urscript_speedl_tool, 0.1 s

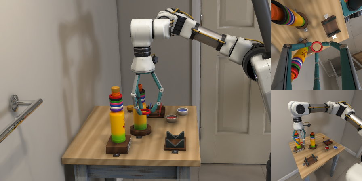R 10 488 1307, 0 100 0, 42 0 -91, 41, tips 0 -27 199, 23 13 199, -24 14 199. Camera 636, -1 30 95, 100 5 0

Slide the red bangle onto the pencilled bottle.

speedl(in_tool([0.057, -0.162, -0.171, 0.00, 0.00, 0.00]), a=5)
rq_move(216)
set_thumb([0.000, 0.000, 0.000])
set_index([0.000, 0.000, 0.000])
set_middle([0.000, 0.000, 0.000])
